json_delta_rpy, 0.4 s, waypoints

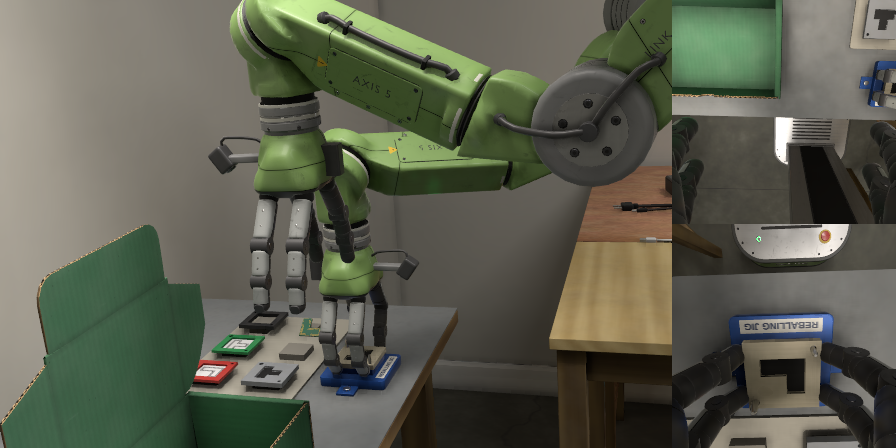R 384 -38 30, 0 0 -100, 1 100 0, 54, tips 18 -36 147, 18 34 147, -18 34 147, -18 -35 147. L 352 175 217, 0 0 -100, 0 -100 0, 126, tips 18 74 147, 18 -74 147, -18 -74 147, -18 74 147. Base. Camera 18 953 495, 35 -90 -26, -94 -33 -9

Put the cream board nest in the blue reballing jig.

{"right": {"position": {"x": -0.1, "y": -0.1, "z": -0.3}, "grip": 1.00, "thumb": {"thumb_x": 0.0, "thumb_y": -35.6, "thumb_z": 0.9}, "index": {"index_x": 0.0, "index_y": 39.8, "index_z": -0.1}, "middle": {"middle_x": 0.0, "middle_y": 39.2, "middle_z": -0.1}, "ring": {"ring_x": 0.0, "ring_y": -38.2, "ring_z": -0.2}}, "left": {"position": {"x": 0.2, "y": 0.0, "z": -0.1}}, "base": {"forward": 0.1, "left": 0.0, "turn_left": 0.0}}
